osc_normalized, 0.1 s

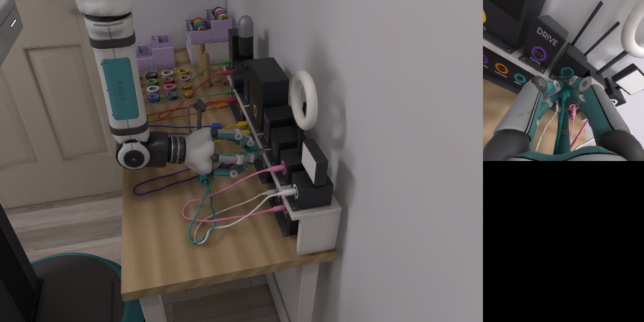R 642 -169 142, 97 0 -23, -7 -95 -30, 9, tips 0 -13 145, 14 -4 146, 7 11 145, -7 8 143, -10 -3 144. Base. Camera 469 -896 682, 16 78 -60, 97 -22 -2

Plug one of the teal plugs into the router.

[0.028, -0.005, 0.001, 0.000, 0.000, 0.000, 0.83, 0.000, 0.000, 0.000, 0.000, 0.000, 0.000, 0.000, 0.000, 0.000, 0.000, 0.000, 0.000, 0.000, 0.000, 0.000, 0.000, 0.000, 0.000]
